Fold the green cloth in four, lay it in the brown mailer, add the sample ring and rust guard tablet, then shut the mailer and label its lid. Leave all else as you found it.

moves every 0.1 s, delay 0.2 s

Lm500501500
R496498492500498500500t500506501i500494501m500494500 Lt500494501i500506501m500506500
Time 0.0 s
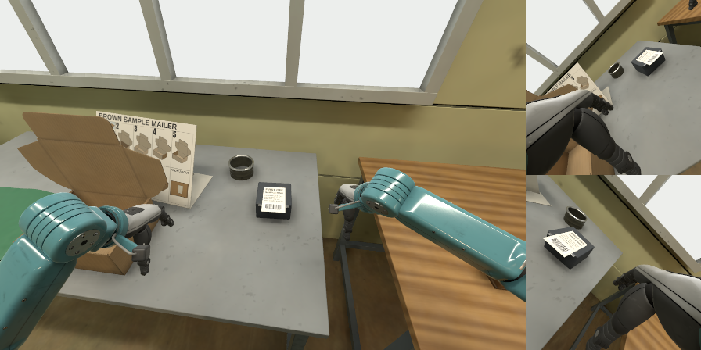C540 R551620348500600500508500600096t515488623i521606624m504606625e602579273 L440610321500600500491500400096t515512623i521394624m504394625e396602254 E505540

R489495479500496500500t500511501i500489501m500488500 Lt500489501i500511501m500512500
R481492466500494500500t500511501i500488501m500488500 Lt500488501i500512501m500512500
R477490458500493500500t500512500i500488500m500488500 Lt500487500i500512500m500512500
R475488454500492500500t500512500i500489500m500488500 Lt500488500i500511500m500512500
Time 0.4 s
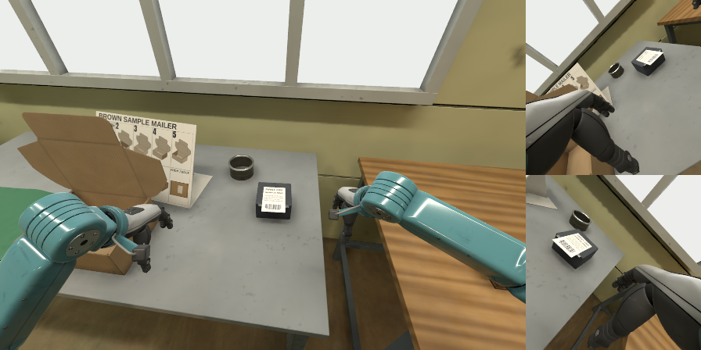C540 R548619343500600500504500600086t515496624i521597626m504598625e603579272 L440610321500600500491500400086t515504624i521403626m504402625e396602254 E505540

R474488452499491500500t500512500i500489500m500488500 Lt500488500i500511500m500512500
R474488453499491500500t500512500i500489500m500488500e500501499 Lt500487500i500511500m500512500
R475489453499491500500t500511500i500489500m500488500e497502501 Lt500489500i500511500m500512500
R478490459499492500500t500510500i500488500m500488500e495503503 Lt500490500i500512500m500512500
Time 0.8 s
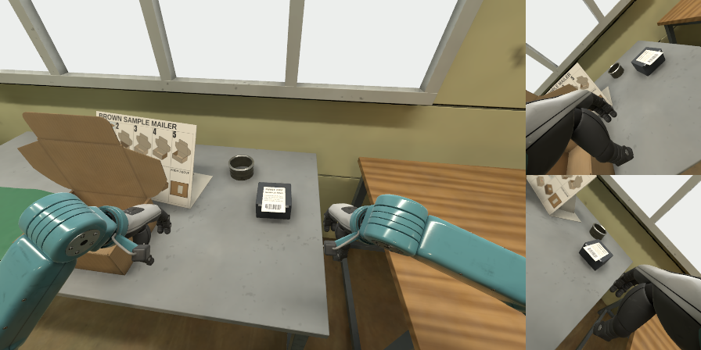C540 R538614324500600500492500600058t515510624i521583626m504583625e605581269 L440610321500600500491500400058t515490624i521417626m504417625e396602254 E505540

R483492468499494500500t500509500i500494500m500495500 Lt500491500i500506500m500505500
R489495481t500502500i500495500m500495500 Lt500498500i500505500m500505500
R495498492500499500500t500503500 Lt500497500
Ri500497499m500498499 Lt500498499i500504499
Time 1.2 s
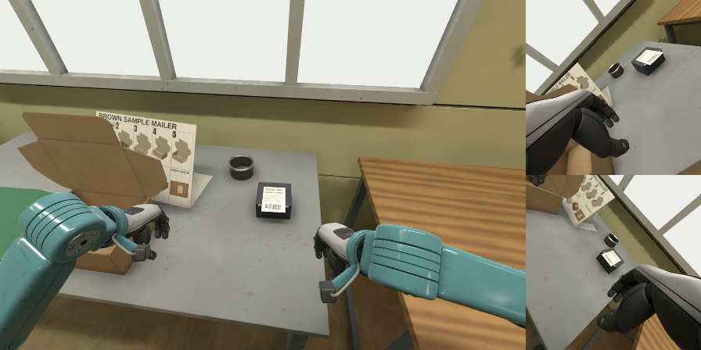C540 R530610308500600500483500598035t515522625i521571626m504572625e604582269 L440610321500600500491500400034t515477625i521429626m504429625e396602254 E505540

Rt501509498i500493498m500497499 Lt500492498i500506498m500503499
Rt500501500i500499500m500499500 Lt500499500i500501500m500501500
R500499500t500505499i500498500m500498500 L500499500i500498501m500499500
R500494500t499498501i500503501m500501501e492509492 L500494500i500497501e499493499
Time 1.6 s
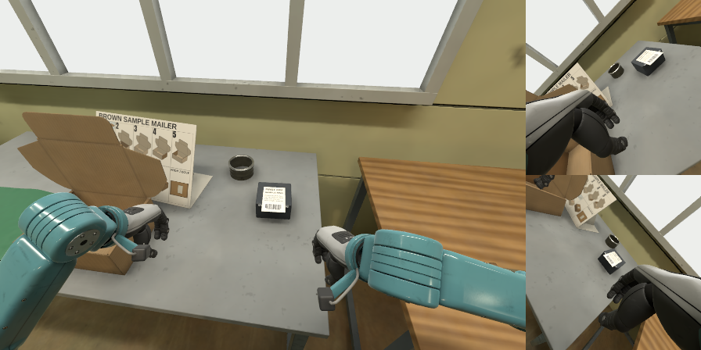C540 R529610307500600500482500598025t516526624i521566624m504568625e603583270 L440610321500600500491500400025t515473623i521434624m504432625e396602254 E505540

R499486500e485515484 L500486500m500499500e498485499
R500483499e481514480 L500482500e498480498
R500487499t500499500e481513481 L500486499e499483498
Ri500501500e482515485 L500494500e499491499
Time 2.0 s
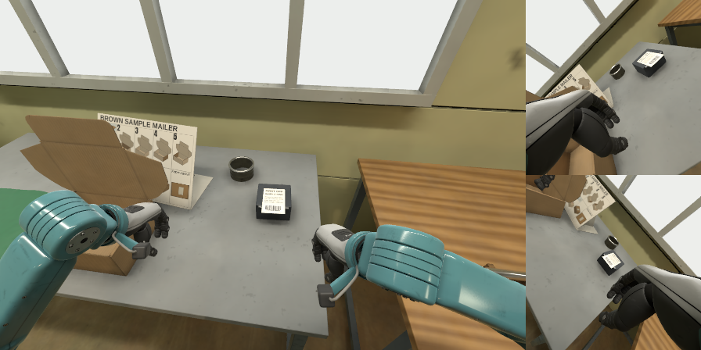C540 R529609308500600500482500598028t515525624i521568625m504569626e600589268 L440609322500600500492500400029t515475624i521431625m504431625e396603255 E505540

R500499501
hold
hold
hold
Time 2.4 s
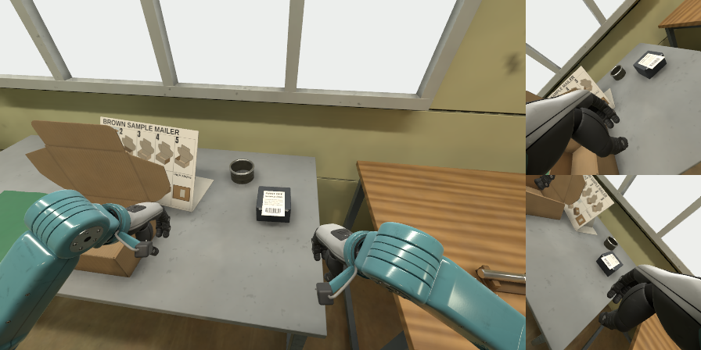C540 R529610309500600500482500598029t515525624i521569625m504569626e594597262 L440610323500600500491500400029t515475624i521431625m504431625e395602255 E505540

hold
B500503500
B500508500
B501513499
R499500500 B501518499
